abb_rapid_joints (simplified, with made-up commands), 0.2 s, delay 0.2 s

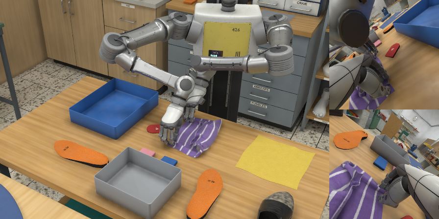R joints 78 61 -97 129 39 -86 122, 601 -215 17, 4 -2 -100, 89 -46 4, 16, tips 16 33 134, 25 64 136, 6 67 135, -11 67 131. L joints 95 16 -86 112 -131 79 -82, 428 -155 17, 2 -2 -100, -91 42 -3, 20, tips 15 -30 135, 25 -66 135, 7 -65 135, -11 -65 132. Torso joints 664. Base. Camera 1933 -122 1051, -83 -8 -55, -9 100 0
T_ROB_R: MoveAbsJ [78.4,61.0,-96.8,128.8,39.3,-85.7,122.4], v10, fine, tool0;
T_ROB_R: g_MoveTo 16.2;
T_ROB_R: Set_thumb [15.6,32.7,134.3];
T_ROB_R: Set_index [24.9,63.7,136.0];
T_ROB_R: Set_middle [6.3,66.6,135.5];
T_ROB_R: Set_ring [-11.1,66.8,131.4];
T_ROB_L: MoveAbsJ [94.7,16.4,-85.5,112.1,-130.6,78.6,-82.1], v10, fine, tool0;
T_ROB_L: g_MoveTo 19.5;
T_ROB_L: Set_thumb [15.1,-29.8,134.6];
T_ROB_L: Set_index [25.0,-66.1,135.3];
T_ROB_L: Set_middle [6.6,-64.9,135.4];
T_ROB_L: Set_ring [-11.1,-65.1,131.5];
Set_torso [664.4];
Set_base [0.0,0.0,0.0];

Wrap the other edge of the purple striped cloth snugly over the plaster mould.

T_ROB_R: MoveAbsJ [77.9,60.6,-97.2,129.5,38.1,-86.8,123.4], v20, fine, tool0;
T_ROB_R: g_MoveTo 1.1;
T_ROB_R: Set_thumb [17.1,39.6,135.0];
T_ROB_R: Set_index [24.9,53.2,135.8];
T_ROB_R: Set_middle [6.3,58.3,135.5];
T_ROB_R: Set_ring [-11.0,58.5,131.5];
T_ROB_L: MoveAbsJ [94.5,16.3,-85.9,111.1,-131.2,77.9,-82.7], v20, fine, tool0;
T_ROB_L: g_MoveTo 2.9;
T_ROB_L: Set_thumb [16.4,-39.0,134.8];
T_ROB_L: Set_index [25.1,-58.0,135.4];
T_ROB_L: Set_middle [6.6,-56.6,135.5];
T_ROB_L: Set_ring [-11.1,-55.6,131.6];
Set_torso [663.5];
